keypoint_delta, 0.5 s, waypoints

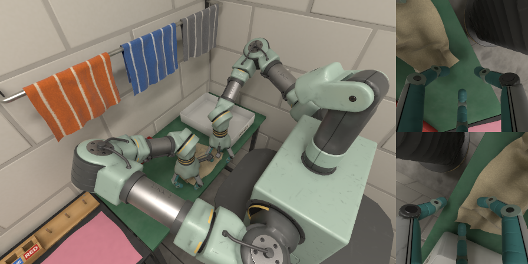R 78 772 592, 4 100 -3, -78 5 62, 63, tips 0 -40 146, 34 20 147, -35 20 147. L -56 741 444, 0 100 0, 78 0 -62, 52, tips 0 34 147, 29 -17 147, -29 -16 147. Base. Camera 1625, -2 72 70, 100 3 0

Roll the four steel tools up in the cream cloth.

R499515498505499498498500503t500500500i500500500m500500500 L500500500504500497497500503t500501500i500500500m500500500 B500500500
